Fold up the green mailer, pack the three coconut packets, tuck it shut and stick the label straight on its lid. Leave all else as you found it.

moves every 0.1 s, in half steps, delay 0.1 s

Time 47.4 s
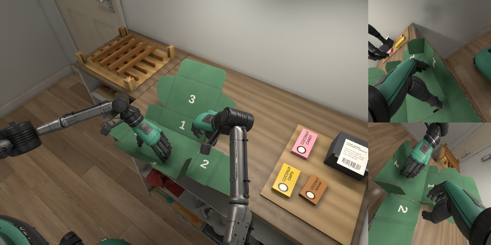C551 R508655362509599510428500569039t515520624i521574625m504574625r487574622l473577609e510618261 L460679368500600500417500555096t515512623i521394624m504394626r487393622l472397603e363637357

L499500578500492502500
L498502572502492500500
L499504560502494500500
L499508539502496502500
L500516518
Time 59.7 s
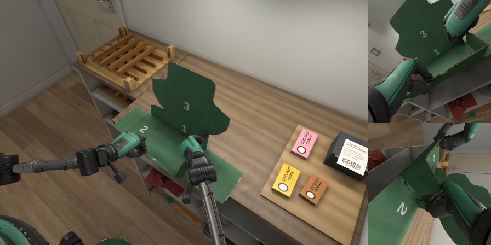C551 R502673361546567558422500562000t514538624i521552625m505553624r488553622l473551609e511632237 L453671362521594527442534426000t515461625i521448626m504446624r487447622l471449609e345655338

R490512490521500483500 Lr501504498l501501500
R495506495514500489500
hold
R502504500
Rt502509498
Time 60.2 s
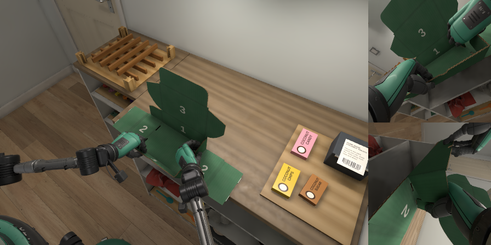C551 R501674359552555565422500562000t514538624i521552625m505553624r488552621l473551609e508637231 L453670362520594526443533425000t515462625i521448626m504446624r487448622l472449609e346656338

hold
R502506502 L500500502498500500500
R508510506500498500500 L501498506493500506500
R515514513500496500500 L504496509490502508500t501490497i500505498r501502499
R520518518500498498500 L505496511488502509500t500497499i500502499r500501500e518490516
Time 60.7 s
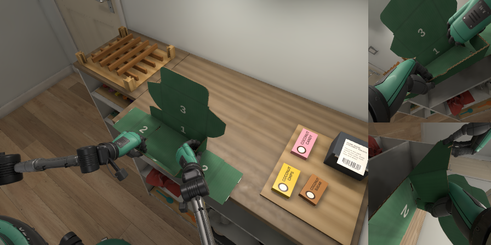C551 R501674360551555566421499561000t515539624i521552625m505553624r488552621l473551609e508637231 L453670362518596523441529424000t515462625i521448626m504446624r487448622l472449609e347655339

R519522520498502498500 L505498511488502511500t500501500i500499500m500499500r500499500l500499500
R515526523494510499500 L504498509488500511500t499502500m500498500r500499500l500498500
R512528524489514498500 L504500507490500508500t499502500i500499500m500497500r500498500l500497500
R506528519488516501500 L504502507489500507500t500503500i500498500m500497500r500497500
R503528514486516501500 L506500507489500507500t500505500i499494499m500494500r500493499l500494500
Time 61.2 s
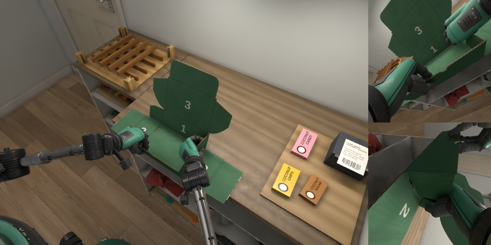C551 R504677365554559559425503566000t514538624i521552625m505552624r488552621l472552610e507637238 L453670364510599513439517423004t515464625i521445626m504444624r487445622l473446609e352654342

R498526511486514501500t503509497r500497499l501499499 L508500506492500508500t500510500i500486498m500489501r500488499l500484500
R497526507486512501500 L505498505492500508500t500513499i499481497m500484501r500485500l500482500
R497524503488512501500 L505498505491500506500t500516500i500482500m500482501r500484500l500485500
R497524503492510500500 L505498505493500506500t500517500i500484501m500482501r500487500l500484500
R498522502494506499500t503509497m500499500l499501500 L505500505493500506500t500518500i501486501m500482500r500485500l500484500
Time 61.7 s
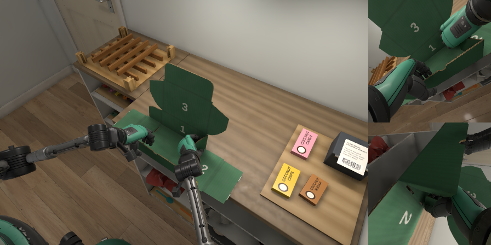C551 R503680366559567545433510573000t514538624i521553625m505552624r488550621l473551609e504641245 L455670365504600505438506422042t515481625i520423625m504423625r487426622l473426610e356653344

R500520502t503510497r500501500 L503500505495500505500t500518500i501485500m500483500r500482500l500484498
R502520502498500498500 L503496505497500503500t500518500i500484500m500483500r500482500l500486496
R505520503500500498500 L503490505497500503500t500517498i500487500m500485500r500484500l501489495
L503474503i500492500r500486500l499489494
L503460503i500494499r500492500l499493496
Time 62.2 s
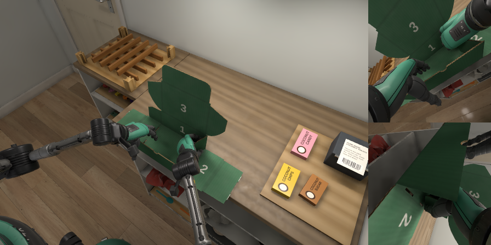C551 R502681367560566544434511574000t515537624i521551624m505551624r488551621l472552609e503642246 L455668365500600501438501422096t515509624i521399625m504396626r487399622l473403606e359652345

L500452502l499494497
L499452504500504500500l499495497
L495460515502520500500
L492474526500536500500
L486486538498550500500
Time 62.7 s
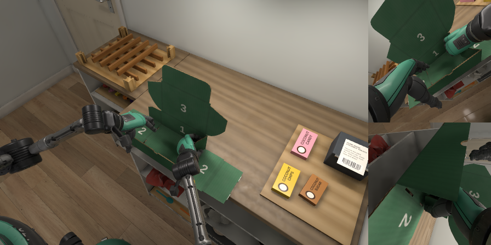C551 R502681367560567544434511574000t515537625i521551624m505551624r488551621l472552609e503642246 L454656367501600502431502428096t515512623i521395625m504394626r487394622l473398604e362649348

L483490545498558500500
Rt501512496r500501500 L484492547498562500500
L484494547498562500500
L480500548500562500500
L476504550500562500500
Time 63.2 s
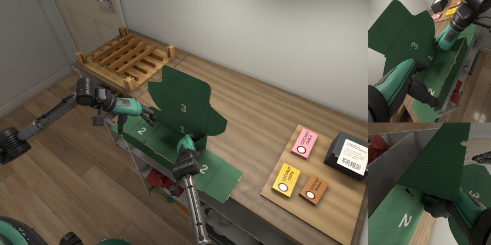C551 R502681367560567544434511574000t515537624i521551624m505551624r488551621l472552609e503642246 L449653377500600500403500474096t515512623i521395625m504394626r487394622l473399604e353642353

L469514554500562500500
L464520557500564500500
L462526558500562500500
L461526556500558500500
L460530550500546502500
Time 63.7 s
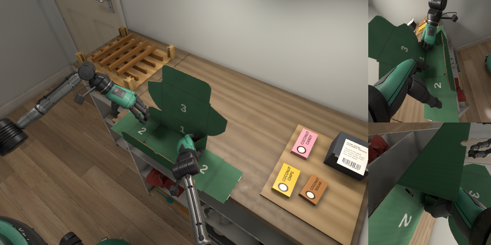C551 R502681367560567544434511574000t515537624i521551624m505551624r488552621l472552609e503642246 L439657391500600500405500530096t515512623i521395625m504394626r487394622l473399604e352636357

L458532542500532502500
L455536537501516504500
L452536533503506505500
Ri500499500r500501500 L452536531503502505500
L456536530503502503500
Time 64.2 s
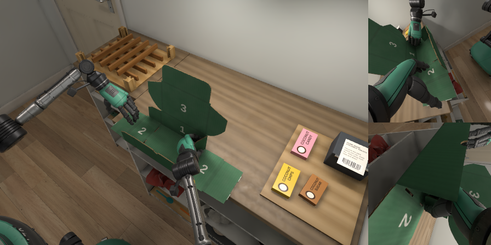C551 R502681367560567544434511574000t515537624i521551624m505551624r488552621l472552609e503642246 L427666401498600502413497549096t515512623i521395625m504394626r487394622l473398604e352634359

L463532527501502504500
L472524521501502504500
L484512512
L497506505
hold
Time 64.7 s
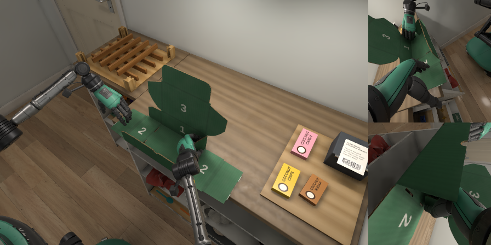C551 R502681367560567544434511574000t515537624i521551624m505551624r488553621l472552609e503642246 L418672406496600503414495550096t515512623i521395625m504394626r487394622l473398604e348634359

hold
hold
hold
L503502503
L505502505
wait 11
R504522501 L478502464500496500500
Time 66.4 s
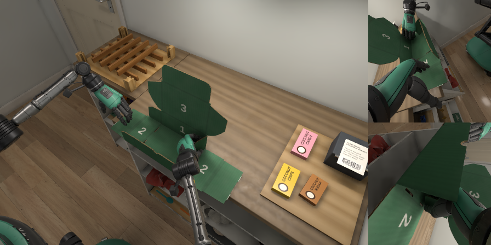C551 R502681367560567544434511574000t515537624i521551624m505551624r488553621l472552609e503642246 L419672406496600503414495550096t515512623i521395625m504394626r487394622l472397603e349634359

R504522499 L453504427500492500500
Ri500498499r500501500 L440504407500490500500
R504524499 L444504406498492500500e390494455
R504524499498500498500 L455512410498494500500
L467520417498494500500
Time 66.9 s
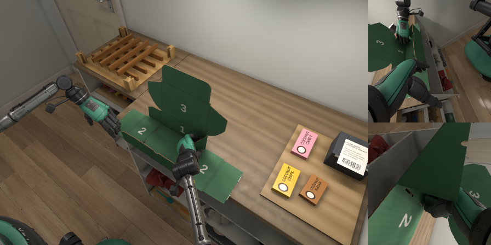C551 R502681367560566544434511574000t515537624i521551624m505551624r488553621l472552609e503642246 L408672388496600504411495545096t515512623i521395625m504394626r487394622l472397603e326636350

L493522432
L518516451496496501500
L538510477498496500500
L548508502
L549504528
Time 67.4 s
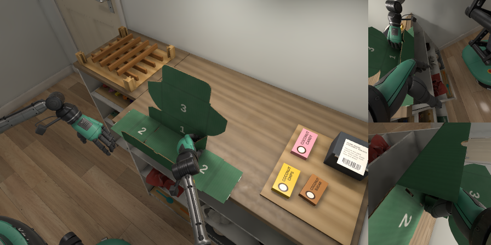C551 R502681367561566544434511574000t515537624i521551624m505551624r488553621l472552609e502642246 L408676372495600503409495541096t515512623i521395625m504394626r487394622l472397603e317636344

L548502542
L548500549
L550502548500502500500
L550500548500504500500
L549500546500506500500l498498499
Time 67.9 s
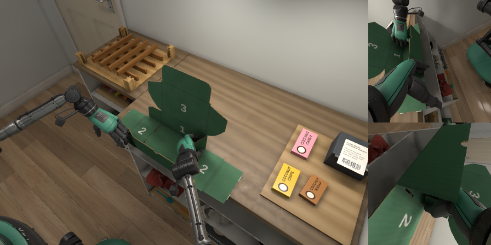C551 R502681367561566544434511574000t515537624i521551624m505551624r488553621l472552609e502642246 L420677382495600502409495542096t515512623i521395625m504394626r487394622l473397603e333640350

L554500541502506500500
L558502530502508500500
L561502515500508500500
L561502499500510500500
L557500479500516500500m500499499
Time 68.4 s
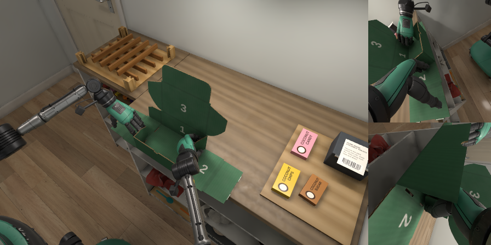C551 R502681367561566544434511574000t515537624i521551624m505551624r488553621l472552609e502642246 L434677391496600502412495547096t515512623i521395625m504395626r487394622l472395602e351640355

L547500465500518500500
L534502460500518500500m500499500
L522502462500516500500i500497499
L511502475500510500500i501497499
Li501497499
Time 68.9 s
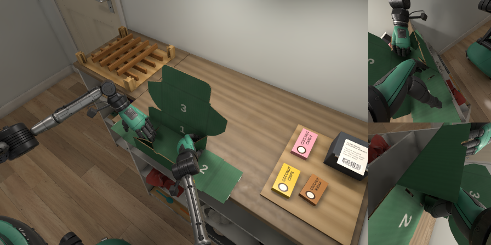C551 R502681367561566544434511574000t515537624i521551624m505551624r488553621l472552609e502642246 L445677382496600503420495560096t515512623i520396625m504393625r487394622l472395602e360640355

L502502500
hold
hold
L501500504
L491500514500498500500
L477500528500492500500
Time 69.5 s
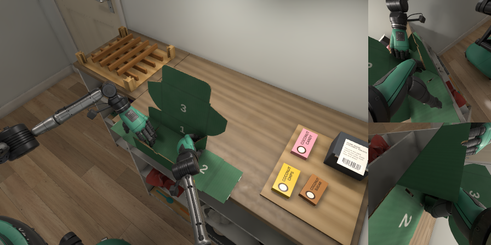C551 R502681367560567544434511574000t515537624i521551624m505551624r488553621l472552609e502642246 L445677381496600503421495561096t515512623i521393624m504393625r487394622l472395602e360640355

L460502542500488500500
L448502553500484500500
L444502560500482498500i501501500
L445502566497478497500i500501500
L452502580497466495500
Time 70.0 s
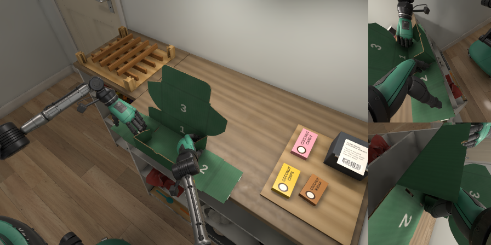C551 R502681367560566544434511574000t515537624i521551624m505551624r488553621l472552609e502642246 L432676393497600502413496550096t515512623i522394624m504393625r487394622l472395602e352639356

L465500590497458495500
L480500582499458496500
L494500565500466500500
L502502536500480502500
hold
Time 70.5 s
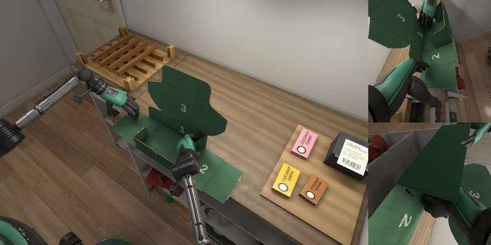C551 R502681367561566544434511574000t515537624i521551624m505551624r488553621l472552609e502642246 L425676412500600500402500519096t515512623i521394624m504393625r487394622l472395602e349637357

L502502502
hold
L502502502500500500500
hold
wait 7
Rt502518493i500494498m500499499 L529504537500492500500
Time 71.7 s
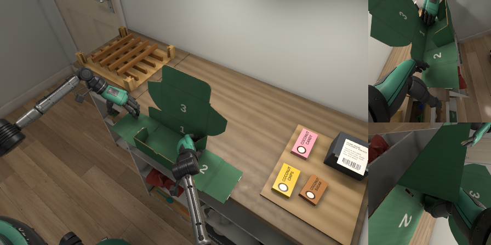C551 R502681367561566544434511574000t515537624i521551624m505551624r488553621l472552609e502642246 L425676412500600500402500518096t515512623i521394624m504393625r487394622l472395602e350637357

Rt503521492i500492497m500498499 L557506569500484500500
L572506564500484502500
R503524497t502521492i499492497m500498499 L568506540501488504500
L561502507501492506500
L549498479503496505500
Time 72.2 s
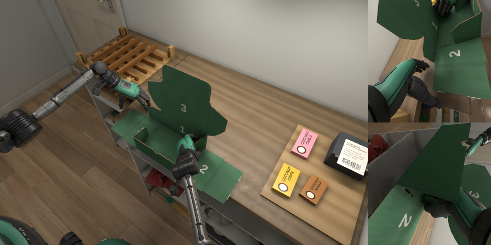C551 R502681367561566544434511574000t515538624i521551624m505551624r488553621l472552609e502642246 L438677424499600499400499508096t515512623i521394624m504393625r487394622l471395602e368629361

L525498464503496505500
L501500457501496504500
L485502450498494502500
L480502445498492500500e431532487
L487502441498492500500
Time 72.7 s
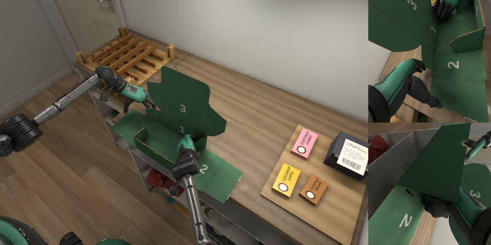C551 R502681367560567543434511574000t515538624i520551624m505551624r488553621l472552609e503642246 L442676414495600501400495503096t515512623i521394624m504393625r487394622l471395602e363635358

L497502439498494500500
L507502439500494500500i500501500
L516502441
L527502445498504500500
L536502451498510500500i501501500
